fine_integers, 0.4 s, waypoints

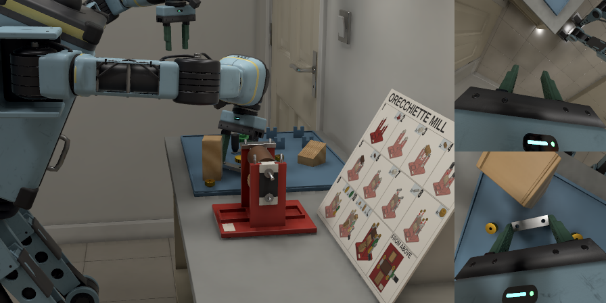R 491 -103 35, -26 -23 -94, -65 76 0, 72. L 384 401 255, 0 1 -100, -89 -45 -1, 47. Base. Camera 279 -1715 543, 12 95 -28, 99 -12 -1
49075,-10299,3504,9794,-26313,1787,7162,38436,40066,25541,-26669,16483,-8,4681,0,0,0

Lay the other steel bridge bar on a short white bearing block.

51565,-13786,9687,5164,-28414,1466,6161,38430,40101,25531,-26673,16483,-14,4681,2,4,-1
